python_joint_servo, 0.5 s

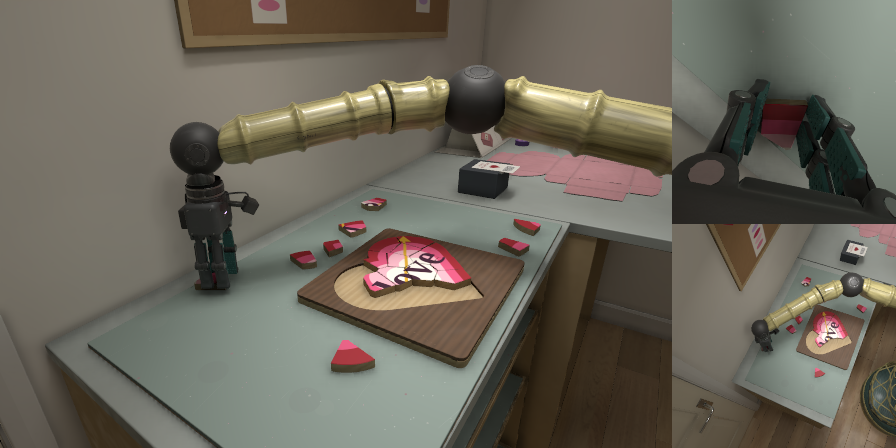R joints 102 5 70 53 111 83 -161, 947 85 37, 1 0 -100, -44 90 0, 40. Torso joints 520. Camera 409 547 417, 47 -78 -40, -86 -50 -4
arm.servo_j([1.782, 0.080, 1.227, 0.922, 1.934, 1.441, -2.817])
arm.gripper.move(0.040)
torso.move(0.520)

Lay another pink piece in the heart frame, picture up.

arm.servo_j([1.860, 0.146, 1.217, 1.075, 1.967, 1.442, -2.630])
arm.gripper.move(0.031)
